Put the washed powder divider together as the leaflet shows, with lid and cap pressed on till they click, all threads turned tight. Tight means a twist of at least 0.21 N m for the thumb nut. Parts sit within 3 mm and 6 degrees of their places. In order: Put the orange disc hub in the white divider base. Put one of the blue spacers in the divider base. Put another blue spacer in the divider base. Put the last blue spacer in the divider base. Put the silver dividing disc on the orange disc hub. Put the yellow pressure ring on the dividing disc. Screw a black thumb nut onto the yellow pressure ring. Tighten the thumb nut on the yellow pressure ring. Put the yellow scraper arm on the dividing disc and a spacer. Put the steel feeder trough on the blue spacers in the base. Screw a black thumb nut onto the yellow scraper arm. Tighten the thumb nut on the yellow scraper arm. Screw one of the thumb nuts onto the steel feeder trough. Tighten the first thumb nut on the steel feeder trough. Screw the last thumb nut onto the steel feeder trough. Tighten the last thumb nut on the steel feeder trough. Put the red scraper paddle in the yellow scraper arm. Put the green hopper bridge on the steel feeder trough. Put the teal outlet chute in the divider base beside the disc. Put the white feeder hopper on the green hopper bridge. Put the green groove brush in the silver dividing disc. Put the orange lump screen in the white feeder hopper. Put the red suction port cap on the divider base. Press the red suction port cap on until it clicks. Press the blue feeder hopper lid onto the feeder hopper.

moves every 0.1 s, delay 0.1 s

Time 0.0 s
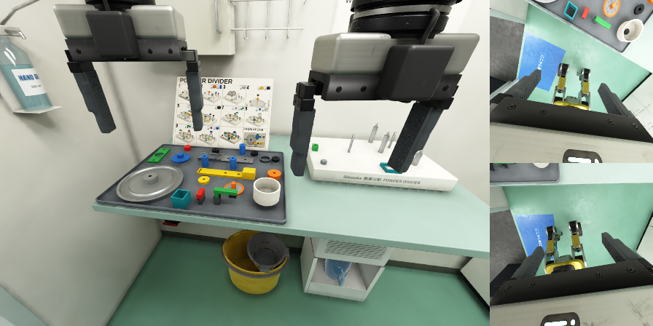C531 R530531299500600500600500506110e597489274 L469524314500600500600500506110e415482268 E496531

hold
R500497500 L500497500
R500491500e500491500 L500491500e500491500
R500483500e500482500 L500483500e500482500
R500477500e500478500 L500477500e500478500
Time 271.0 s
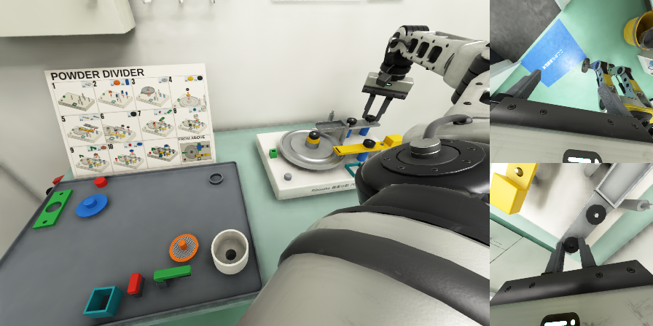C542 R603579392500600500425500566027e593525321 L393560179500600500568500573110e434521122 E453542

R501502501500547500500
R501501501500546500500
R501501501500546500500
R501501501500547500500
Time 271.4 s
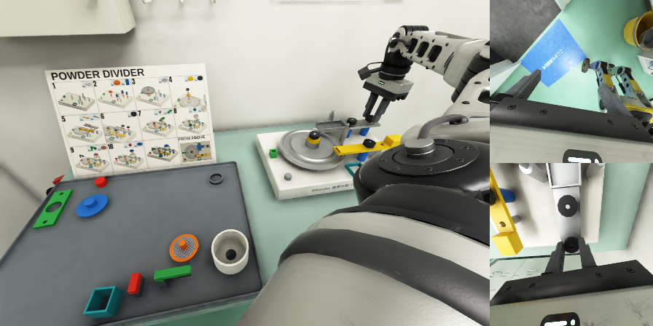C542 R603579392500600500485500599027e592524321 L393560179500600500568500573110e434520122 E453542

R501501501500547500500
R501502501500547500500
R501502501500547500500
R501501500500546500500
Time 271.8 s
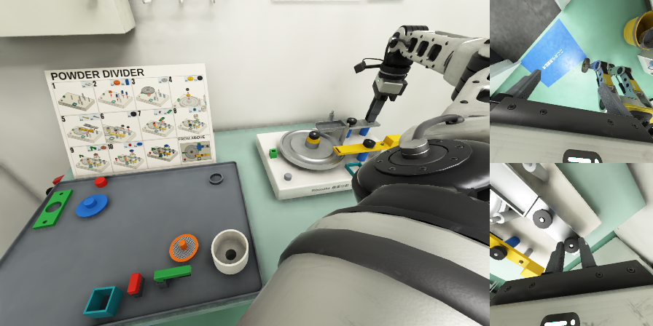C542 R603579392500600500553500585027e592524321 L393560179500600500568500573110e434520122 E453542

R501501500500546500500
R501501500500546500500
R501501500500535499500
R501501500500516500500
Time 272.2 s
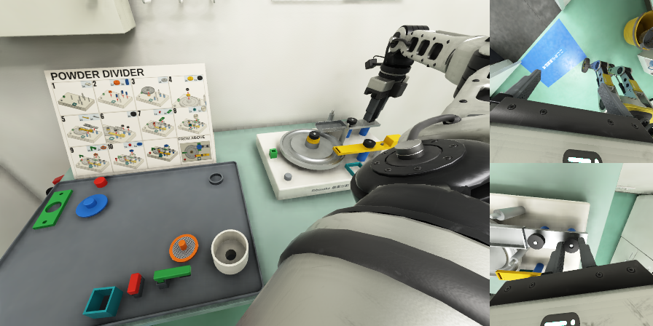C542 R603579392500600500594500533027e592523321 L393560179500600500568500573110e434520122 E453542

hold
hold
R500501500500500499510
R500501500500500499509
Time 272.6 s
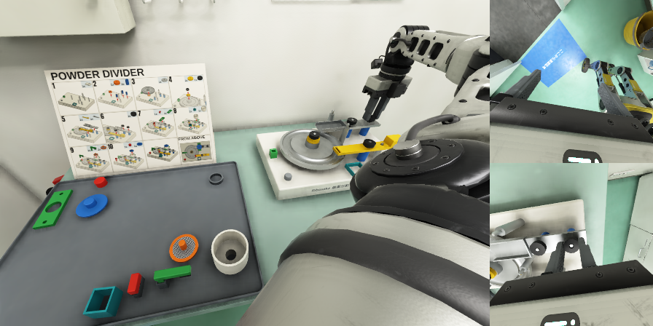C542 R603579392500600500597500526027e592522321 L393560179500600500568500573110e434520122 E453542

hold
hold
R500499500500495500500
R500500500500475500500
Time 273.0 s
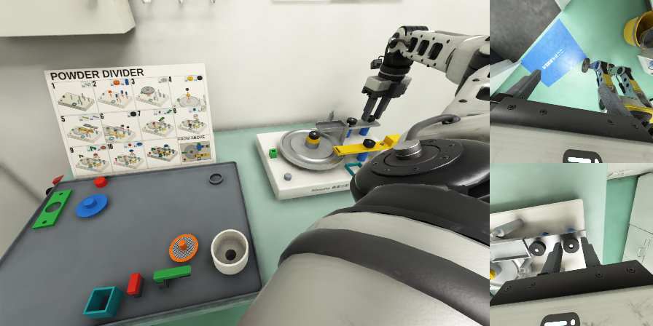C542 R603579392500600500596500527036e592522321 L393560179500600500568500573110e434520122 E453542

R500500500500456500500
R500500500500449500500e501505500
R500500500500448500500
R500500500500447500500
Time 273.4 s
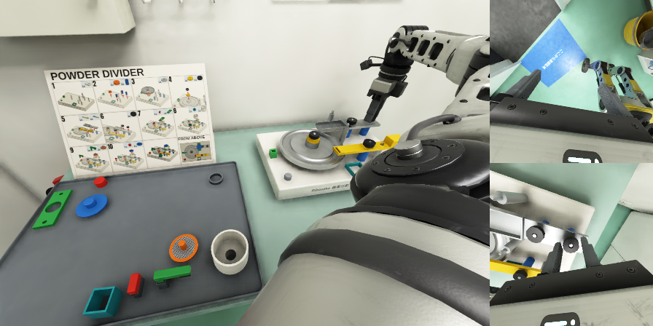C542 R603579392500600500562500579036e592523321 L393560179500600500568500573110e434521122 E453542

R500500500500447500500
R500500501500447500500
R500500501500448500500
R500500500500448500500
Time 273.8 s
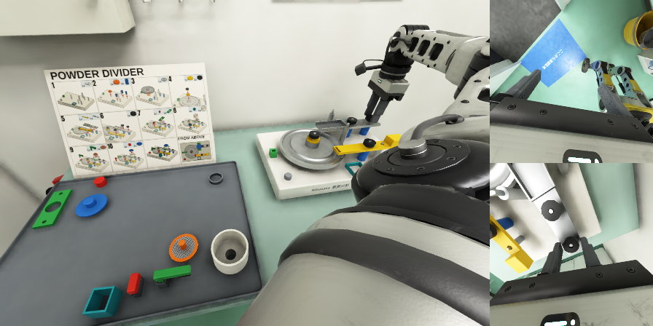C542 R603578392500600500496500600036e592523321 L393559179500600500568500573110e434521122 E453542

R500500500500447500500
R500500500500447500500
R500500500500447500500
R500500500500447500500
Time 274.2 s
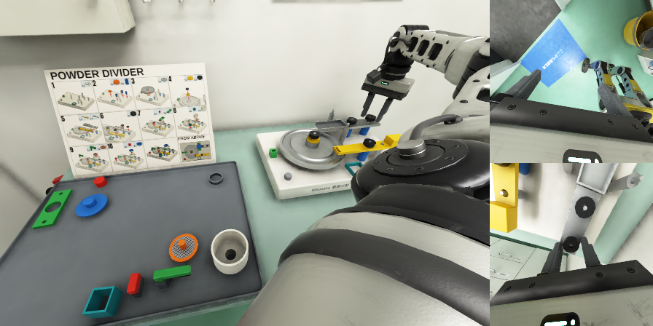C542 R603579392500600500420500560036e592523321 L393559179500600500568500573110e434521122 E453542

R500500500500448500500e501505499
R500500500500448500500
R500500500500447500500
R501500500500447500500
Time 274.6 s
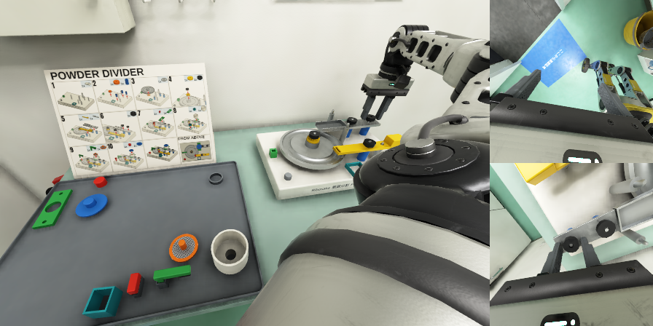C542 R603579392500600500401500485036e592524321 L393559179500600500568500573110e434520122 E453542

R500500500500448500500
R500500500500448500500
R500500500500447500500
R500500500500447500500
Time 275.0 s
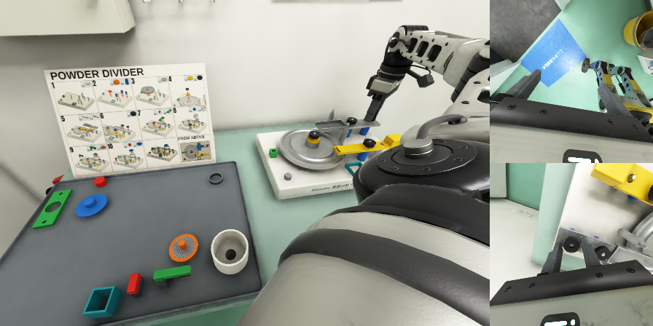C542 R604579392500600500442500419036e592524321 L393559179500600500568500573110e434520122 E453542

R500500500500447500500
R500500500500447500500
R500500500500448500500
R500500500500448500500e501505501
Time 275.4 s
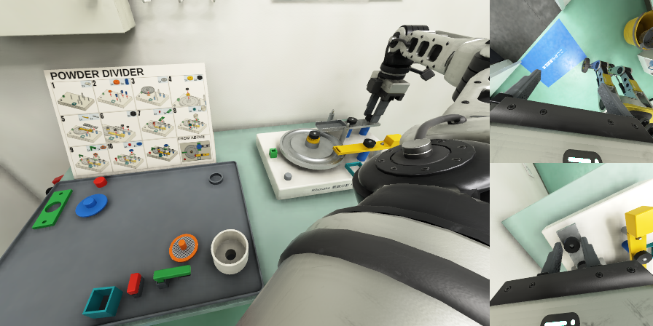C542 R603579392500600500518500402036e592524321 L393559179500600500568500573110e434520122 E453542

R500500500499447500500
R499500500499447500500
R500500500500452500500
R500500500500472500500
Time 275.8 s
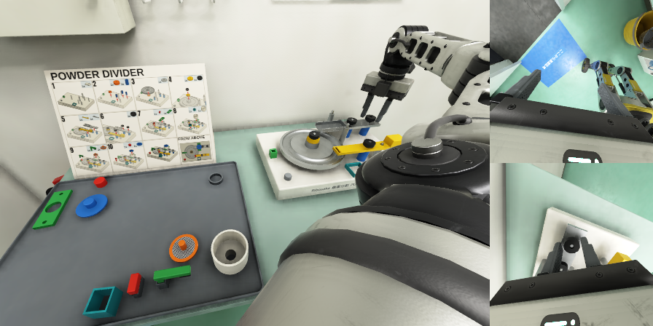C542 R603579392500600500582500443036e592525321 L393560179500600500568500573110e434520122 E453542

R500500500500491500500
R500500500
R500500500500500500480
hold
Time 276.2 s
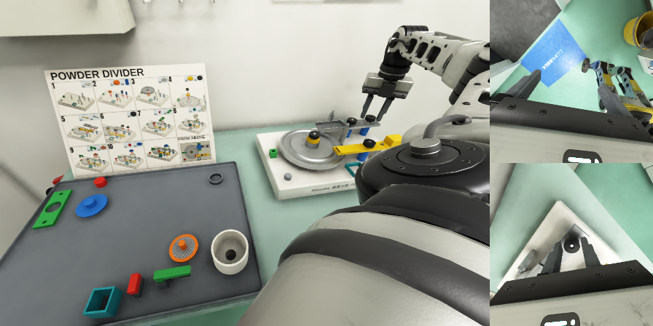C542 R603579392500600500590500457036e592525321 L393560179500600500568500573110e434520122 E453542

hold
hold
R500500500500505500500
R500500500500524500500
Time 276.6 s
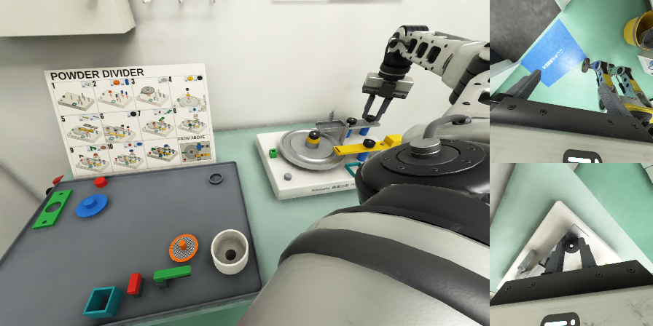C542 R603579392500600500590500456028e592525321 L393560179500600500568500573110e434520122 E453542

R500500500500543500500
R500500500500552500500
R500500500500550500500
R500500500500536500500
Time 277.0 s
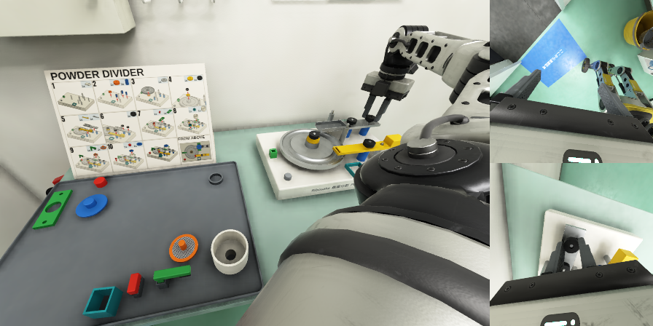C542 R604579392500600500547500412027e592525321 L393560179500600500568500573110e434520122 E453542

R500500500500524500500
R500500501500519500500
R500500501500517500500
R500500501500517500500
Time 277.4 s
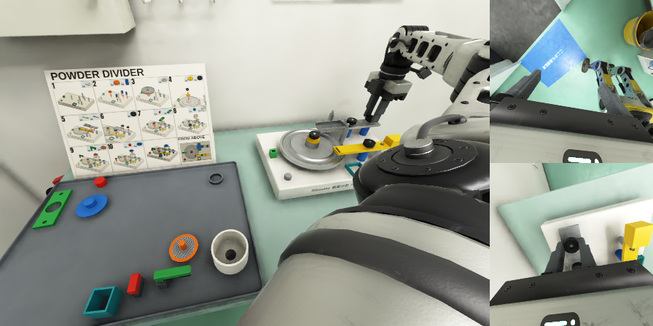C542 R604579392500600499511499401027e592524321 L393560179500600500568500573110e434521122 E453542

R500500501500521500500
R500500501500534500500e500502498
R500500501500546499500
R500501501500551499500
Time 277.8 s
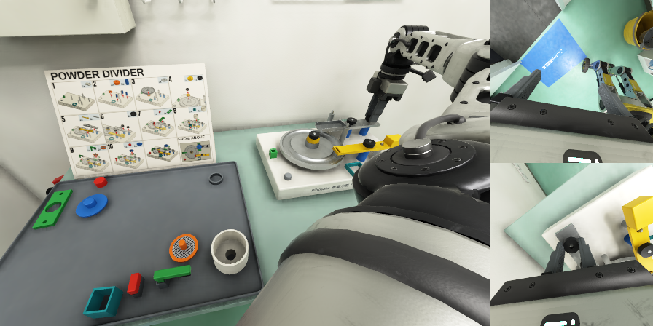C542 R604579392500600499468499405027e592524321 L393560179500600500568500573110e434521122 E453542

R500501501500549500500
R500501501500537500500
R500500501500524500500
R500500501500518500500
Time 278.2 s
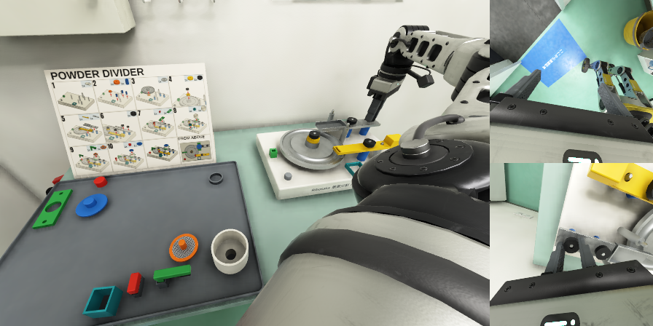C542 R604579392500600499419499442027e592524321 L393559179500600500568500573110e434521122 E453542

R500500501500518500500
R500500501500518500500
R500501501500520500500
R500501501500533500500e500502501
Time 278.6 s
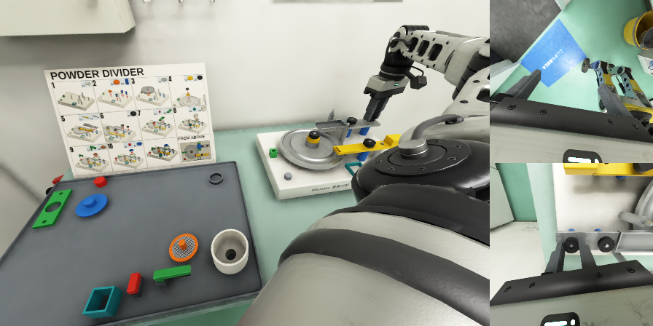C542 R603579392500600499406499466027e592523321 L393559179500600500568500573110e434521122 E453542

R500501502500546499500
R500501502500552499500
R500501502500553500500
R501501501501553499500
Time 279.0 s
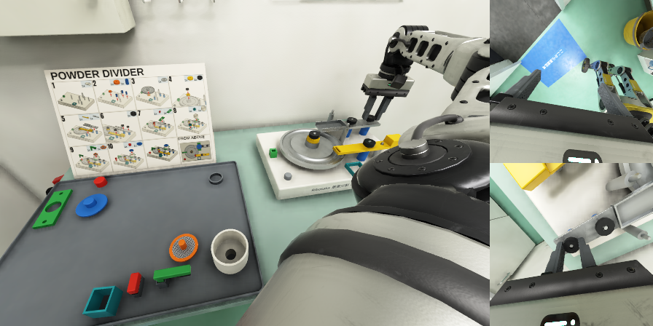C542 R603579392500600499406500533027e592523321 L393560179500600500568500573110e434521122 E453542

R501501501501553499500e502501499
R501501501500553500500
R501501501500553500500
R501501501500553499500
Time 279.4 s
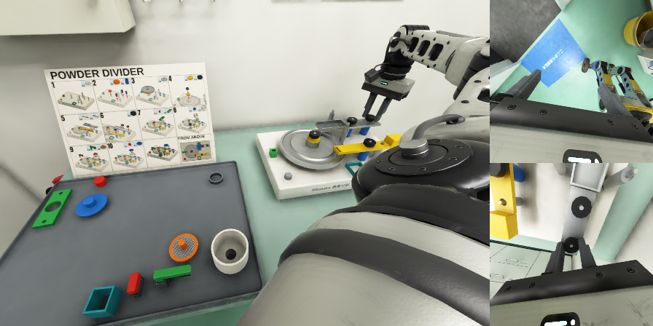C542 R603578392499600500458500591027e592523321 L393559179500600500568500573110e434521122 E453542

R501501501500549499500
R501501501500536499500
R501501501500524500500
R501501501500519500500
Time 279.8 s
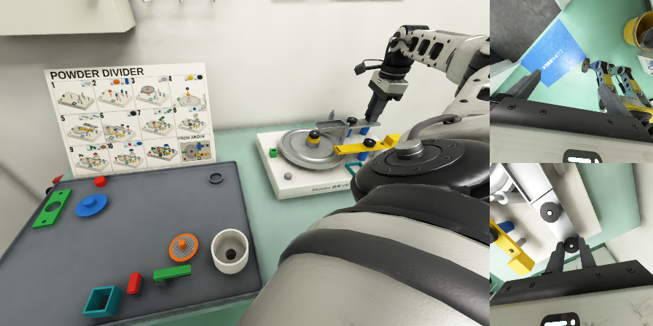C542 R603578392500600500520500598027e592522321 L393559179500600500568500573110e434521122 E453542

R501501501499518499500
R501501500499517500500
R501501500500517500500
R501501500500517500500
